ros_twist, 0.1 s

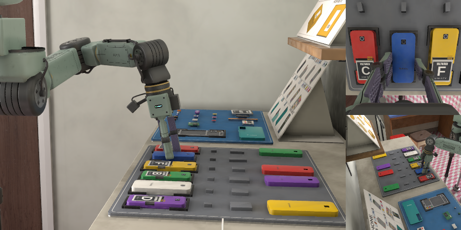R 588 51 34, 20 -2 -98, -14 -99 0, 45. Base. Camera 551 -1239 369, 3 98 -19, 100 -3 1

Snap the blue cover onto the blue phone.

twist: {linear: {x: 0.001, y: -0.001, z: -0.031}, angular: {x: 0.00, y: 0.03, z: 0.00}}
gripper: {position: 0.040}
cmd_vel: {linear: {x: 0.000, y: 0.000}, angular: {z: 0.00}}
